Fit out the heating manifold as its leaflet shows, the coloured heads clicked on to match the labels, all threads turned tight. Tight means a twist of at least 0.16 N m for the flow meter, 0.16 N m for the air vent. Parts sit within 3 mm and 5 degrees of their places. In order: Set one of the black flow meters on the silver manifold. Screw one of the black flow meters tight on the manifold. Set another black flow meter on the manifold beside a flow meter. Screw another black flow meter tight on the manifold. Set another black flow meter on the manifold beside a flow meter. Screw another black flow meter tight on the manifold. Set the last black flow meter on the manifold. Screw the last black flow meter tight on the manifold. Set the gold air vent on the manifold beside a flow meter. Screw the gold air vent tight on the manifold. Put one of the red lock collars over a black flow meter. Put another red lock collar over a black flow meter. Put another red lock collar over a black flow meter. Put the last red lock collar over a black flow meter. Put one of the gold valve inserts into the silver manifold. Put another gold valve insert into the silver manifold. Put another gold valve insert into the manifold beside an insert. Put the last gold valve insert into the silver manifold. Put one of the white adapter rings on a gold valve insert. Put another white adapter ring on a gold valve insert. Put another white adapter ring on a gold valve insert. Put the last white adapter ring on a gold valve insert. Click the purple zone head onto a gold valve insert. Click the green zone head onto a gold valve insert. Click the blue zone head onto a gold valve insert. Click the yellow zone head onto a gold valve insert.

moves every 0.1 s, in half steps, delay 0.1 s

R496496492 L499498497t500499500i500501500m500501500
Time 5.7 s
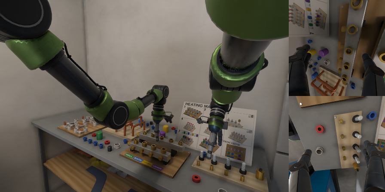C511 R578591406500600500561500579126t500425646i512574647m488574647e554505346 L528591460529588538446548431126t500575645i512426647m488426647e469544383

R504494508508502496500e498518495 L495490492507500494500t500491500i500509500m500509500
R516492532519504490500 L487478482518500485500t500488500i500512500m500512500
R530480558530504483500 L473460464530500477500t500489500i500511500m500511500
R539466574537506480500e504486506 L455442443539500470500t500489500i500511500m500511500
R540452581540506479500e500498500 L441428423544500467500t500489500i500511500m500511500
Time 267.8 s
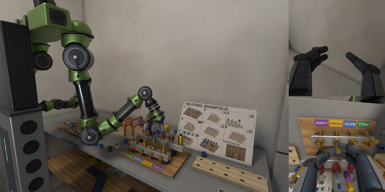C511 R514592438494600504412493547003t500490643i512511646m488510645e432585434 L377554560551453573527588538044t500531645i512470647m488470647e296559442

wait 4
R500500500
R500502500t500514494i500483492m500487494
hold
hold
hold
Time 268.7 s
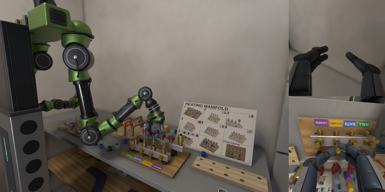C511 R514593438493600504412492547003t500490644i512510646m488509645e432585434 L377554560551453573527588538044t500531645i512470647m488470647e296559442

Ri500484493m500488495
Rt500514494i500485493m500489495
Rt500513494
R500506500501500503500
R500516500500500504500
R500530500
R498540499
R498542499
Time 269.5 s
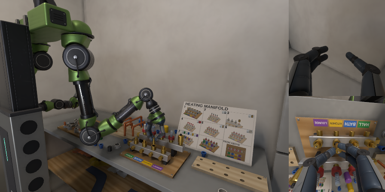C511 R514594438492600504412491547003t500490644i512510646m488509645e432585434 L377554560551453573527588538044t500531645i512470647m488470647e296559442

R498536499
R498524499
hold
hold
hold
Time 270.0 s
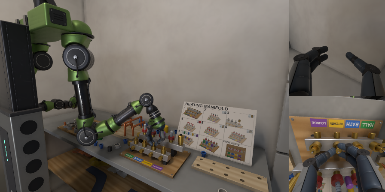C511 R514601438491600504412490547003t500490644i512510646m488509645e428585433 L377554560551453573527588538044t500531645i512470647m488470647e296559442

Rt500510496i500488494m500492496
R500500500t500503499i500496499m500497499
R500498500t500499500i500501500m500501500
R500496500t500498500i500502500m500502500
R499478502t500497500i500503500m500503500
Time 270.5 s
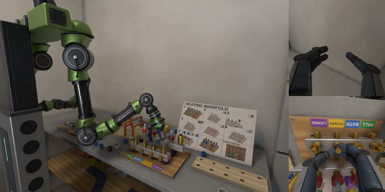C511 R514601438491600504412491547006t500488644i512512646m488511646e428585433 L377555560551453573527588538044t500531645i512470647m488470647e296559442

R498454506t500497500m500503500
R501426522500498500500i500502500
R504406542t500496500i500504500m500504500
R509404574501496498500t500487501i500513500m500513501
R512414600t500487501m500513501
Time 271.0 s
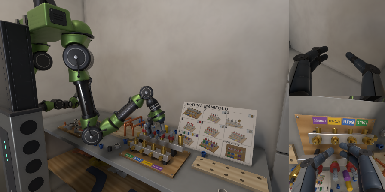C511 R514590441492600504412491546015t500484644i512516646m488515646e434585434 L377554560551453573527588538044t500531645i512470647m488470647e296559442

R514434623503496499500
R514452635503496499500m500505500
R514468640503494499500t500498500i500502500
R515480644503494499500
R517490645503494499500m500501500
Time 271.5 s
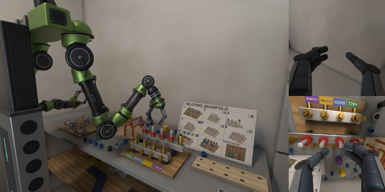C511 R517579465493600504410492543038t500472645i512527646m488527646e448582443 L377555560551453573527588538044t500531645i512470647m488470647e296559442

R516498647503494499500
R516506647503494497500
R516512647503494497500
R515516644503494497500
R515520644503494497500
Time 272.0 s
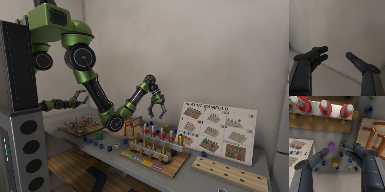C511 R521580494494600505409492540039t500471645i512528646m488528646e454577455 L377555560551453573527588538044t500531645i512470647m488470647e296559442

R515526642503494497500
R515528642503494497500
R516532640503494497500
R516536640506494496500
R517540639
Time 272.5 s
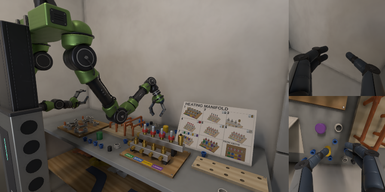C511 R524585521495600505407493536039t500471645i512528646m488528646e458571469 L377555560551453573527588538044t500531645i512470647m488470647e296559442

R515544638503496497500
R516550636503496497500
R514556633503494497500
R515564625
R513568614503496497500
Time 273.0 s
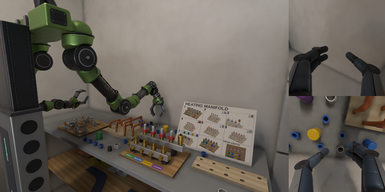C511 R527594546496600506406494533039t500471645i512528646m488528646e462561482 L377555560551453573527588538044t500531645i512470647m488470647e296559442

R510568587503496497500
R506560560
R503542531
R501524513
R501510503503500499500
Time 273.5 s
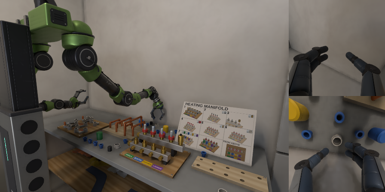C511 R529606563497600507405495531039t500471645i512528646m488528646e465550493 L377555560551453573527588538044t500531645i512470647m488470647e295559442

R500502500
hold
hold
R495514496497500501500
R492530493496500500500
R490550492
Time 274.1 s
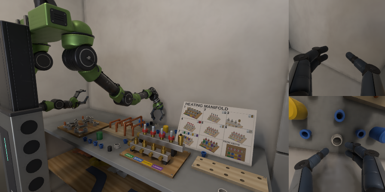C511 R529608563497600508405495531039t500471645i512528646m488528646e465550493 L377555560551453573527588538044t500531645i512470647m488470647e295559442

R494558493t500503500i500496500m500496500
R496556494t500504500i500495500m500495500
R499544497
R499528497t500504500i500495500m500495500
Rt500501500i500499500m500499500
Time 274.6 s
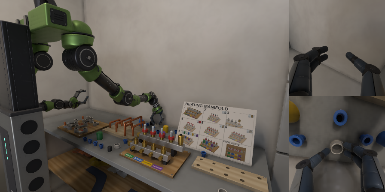C511 R528618562497600506405495531032t500475645i512524646m488524646e465549494 L377555560551453573527588538044t500531645i512470647m488470647e295559442

Rt500507498i500494498m500494498
Rt500519493i500485495m500485495
Rt500530486i500477491m500477491
Rt500529486i500477491m500477491
R499496497t500526488
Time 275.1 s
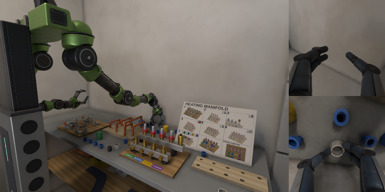C511 R528620562497600506405495531024t500479644i512520646m488520646e465549494 L377555560551453573527588538044t500531645i512470647m488470647e295559442

R500486496t500524489i500478492m500478492
R498472489t500523490i500479492m500479492
R500454466
R497440439500502500500
R497432409500504500500
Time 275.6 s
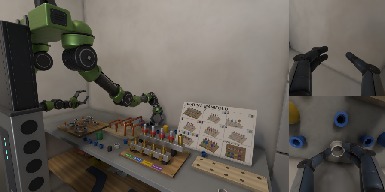C511 R528617561497600506405495531023t500480644i512520646m488520646e464551492 L377555560551453573527588538044t500531645i512470647m488470647e295559442

R494428389499506502500t500522491i500480493m500480493
R495428376499506502500
R495432370499506502500
R494436366499506502500t500521491
R495438364498508499500i500481493m500481493
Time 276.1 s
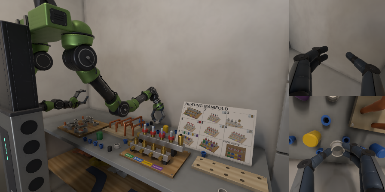C511 R528604541497600507406495534023t500480644i512520646m488520646e460565478 L377555560551453573527588538044t500531645i512470647m488470647e295559442

R496440362498508499500t500520492
R494442361498508499500
R494446361497508501500
R494448361499508502500
R497450360499508502500
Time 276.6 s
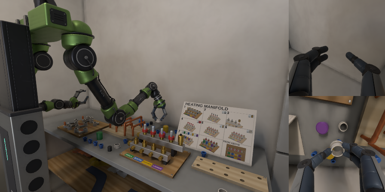C511 R527592515498600507408495539023t500480644i512520646m488520646e456573464 L377555560551453573527588538044t500531645i512470647m488470647e296559442

R495452357499508502500
R495456357497510501500
R495458357498510499500
R494462357498510499500t500519493i500482494m500482494
R494466355498508499500
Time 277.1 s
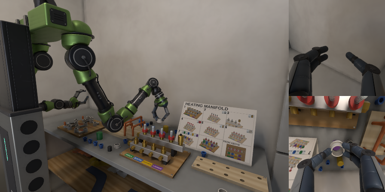C511 R527583488497600507410495544023t500480644i512520646m488520646e455578453 L377555560551453573527588538044t500531645i512470647m488470647e296559442

R494470355497508501500
R494476355497508501500i500483494m500483494
R494482355500508500500
R494492355500508500500t500517493i500485494m500485494
R494504355500508500500t500517494m500485495
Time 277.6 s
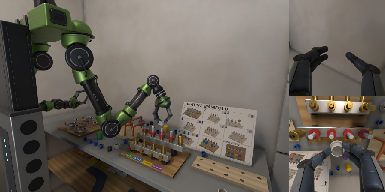C511 R526578461498600507413495549024t500479644i512520646m488520646e453580443 L377555560551453573527588538044t500531645i512470647m488470647e296559442

R495520357498508499500i500485495
R494546372
R495566394498506499500
R495576428
R495570456
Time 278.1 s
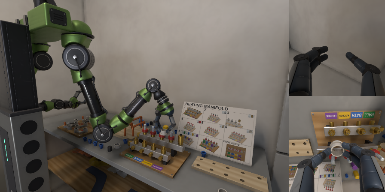C511 R526582436498600507415494552024t500479644i512520646m488520646e447582434 L377554560551453573527588538044t500531645i512470647m488470647e296559442

R497550480498502499500
Rt500516494i500486495m500486495
hold
hold
hold
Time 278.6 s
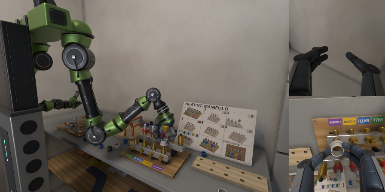C511 R525593429498600507416495554024t500479644i512520646m488520646e440584433 L377554560551453573527588538044t500531645i512470647m488470647e296559442

hold
R497508501502500501500
R497518501
R497530501
R499538502
R500544500
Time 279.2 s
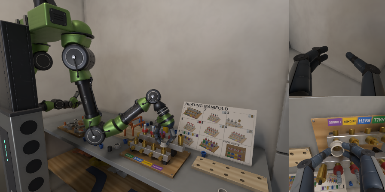C511 R525594429498600507416494554024t500479644i512520646m488520646e439584433 L377554560551453573527588538044t500531645i512470647m488470647e296559442

R498546499
R498542499
R498534499
R497522501
hold
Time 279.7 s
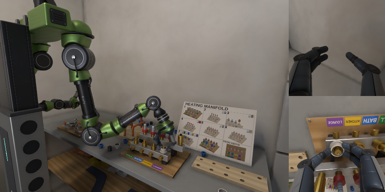C511 R525603429498600507416494554024t500479644i512520646m488520646e435585433 L377554560551453573527588538044t500531645i512470647m488470647e296559442

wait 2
Rt500513496i500489496m500489496
R500500500t500504499i500496499m500496499
Rt500499500i500501500m500501500
R500496500t500498500i500502500m500502500
R498480499t500497500i500503500m500503500
R498462499t500497500i500503500m500503500
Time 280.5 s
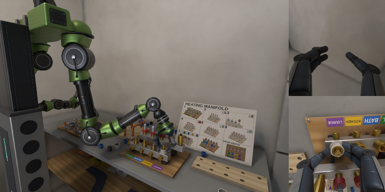C511 R525604429498600507416494554028t500477644i512522646m488522646e434585433 L377555560551453573527588538044t500531645i512470647m488470647e296559442

R501448498t500497500i500503500m500503500
R507446492i500504500m500504500
R521454478499502502500t500498500
R539464459t500498501
R560480437t500498501i500502501
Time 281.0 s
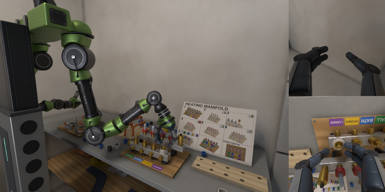C511 R527596427498600507416494554037t500473645i512526646m488527646e439584433 L377554560551453573527588538044t500531645i512470647m488470647e296559442

R576490417499504502500
R589500405i500501500m500501500
R593506400497504501500
R593514398496504499500
R593518398496506499500
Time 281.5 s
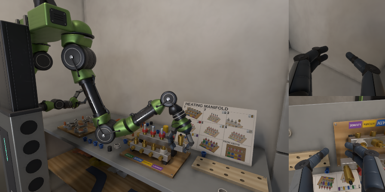C511 R543595411496600507418493556039t500471645i512528646m488528646e454580429 L378554560551453572527588538044t500531645i512470647m488470647e296559442

R593522398496506499500
R593524398496506499500
R593528400496506499500
R590530401496506499500
R586534406496504499500
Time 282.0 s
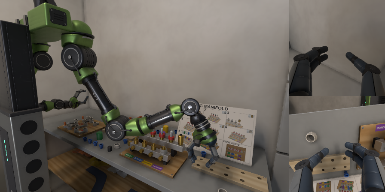C511 R561600392496600505420493559040t500471645i512528646m488528646e469573421 L378554560551453572527588538044t500531645i512470647m488470647e296559442

R581534413496504499500
R565534428
R547530447496502499500
R526522469
hold
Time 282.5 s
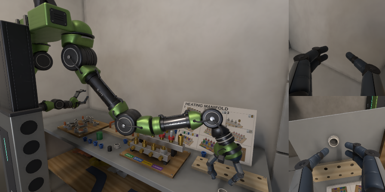C511 R574606378495600504421494561040t500471645i512528646m488528646e482562413 L378554560551453572527588538044t500531645i512470647m488470647e296559442

hold
hold
hold
hold
R497518501
R497538501
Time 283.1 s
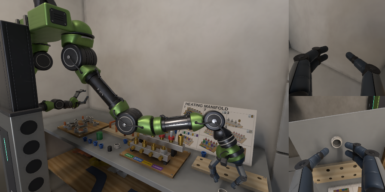C511 R576608376496600503421495561040t500471645i512528646m488528646e483561412 L378554560551453573527588538044t500531645i512470647m488470647e296559442

R495554502
R497558501t500504500i500496500m500497500
R497550501t500505500m500496500
R497540501t500505500i500496500
R497524501t500505500i500496500m500496500
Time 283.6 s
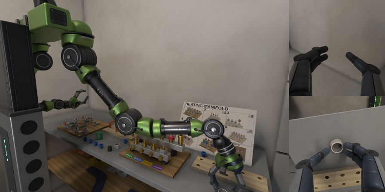C511 R576616376496600503421494561035t500474645i512526646m488526646e483562412 L378554560551453573527588538044t500531645i512470647m488470647e296559442

Rt500503500i500496500m500496500
R497504501t500501500i500500501m500501500
Rt500512496i500492498m500492498
Rt500523490i500483494m500484495
Rt500526487i500479491m500479492
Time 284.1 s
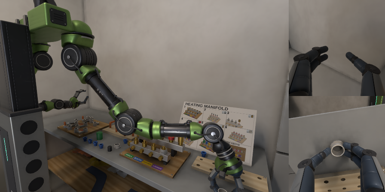C511 R576620376496600503421495561027t500478645i512523647m488523646e482562413 L378554560551453573527588538044t500531645i512470647m488470647e296559442

R500498500t500520491i500481493m500483494
R504490500m500482494
R513482499t500520492i500480493
R521474501m500481494
R524470509
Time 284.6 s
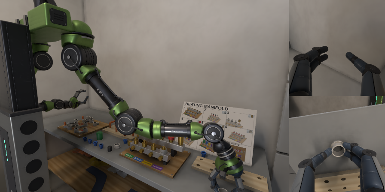C511 R577619376496600503421495561024t500481644i512522646m488522646e483561412 L378554560551453573527588538044t500531645i512470647m488470647e296559442

R518462521500496500500
R505454538501494498500
R482440560501490498500t500519493i500482494m500483495
R457432580500486500500t500518493i500483494m500484495
R435430595500482500500
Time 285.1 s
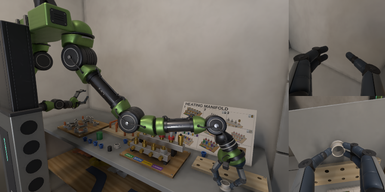C511 R580613379496600503420495560024t500481644i512522646m488522646e485560414 L378554560551453573527588538044t500531645i512470647m488470647e296559442

R422432601500480500500t500517494i500484495m500485495
R413438602500478500500t500516494i500485495m500486495
R407442600501476503500
R402448598501474503500t500515495m500487496
R397452598501474503500i500486496
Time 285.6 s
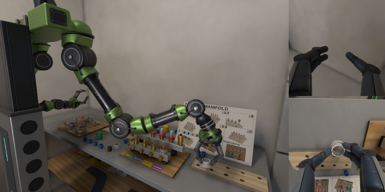C511 R568600397497600502413496550024t500480644i512522646m488522646e472571423 L377555560550453573527588538044t500531645i512470647m488470647e296559442

R394456597501474503500
R392460596501476503500t500515495i500487496m500488496
R390464594501476503500t500514495
R387470592502476501500i500488496m500489497
R384478589502476501500t500513496
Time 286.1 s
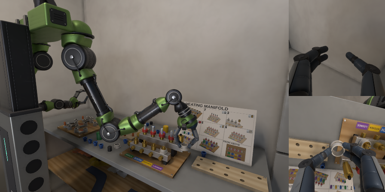C511 R546591418496600501406496533024t500480645i512522646m488521646e458579429 L377554560550453573527588538044t500531645i512470647m488470647e296559442

R381488586500476500500
R379500579499478502500t500512496
R382512569501482503500i500489496m500490497
R398522552501486503500t500512496
R418526536501490503500i500490497m500491497
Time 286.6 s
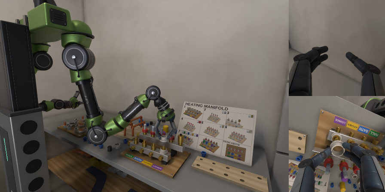C511 R526589432496600501402496520025t500480645i512521646m488521646e440584433 L377554560550453573527588538044t500531645i512470647m488470647e296559442

R448520519
R473512509
hold
hold
hold
